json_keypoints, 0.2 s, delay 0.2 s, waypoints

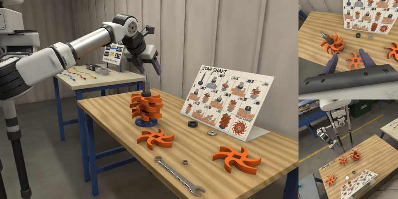R 713 -140 301, 50 45 -74, 68 -74 1, 66. Base. Camera 468 -982 446, 26 92 -29, 96 -28 0
{"arm": {"points": [653.1, -194.4, 390.0, 684.1, -108.5, 301.0, 742.6, -172.1, 302.0]}, "base": [0.0, 0.0, 0.000]}

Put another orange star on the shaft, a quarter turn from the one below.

{"arm": {"points": [653.4, -193.7, 390.0, 684.1, -107.6, 300.8, 743.2, -171.9, 301.8]}, "base": [0.6, -54.0, 0.000]}
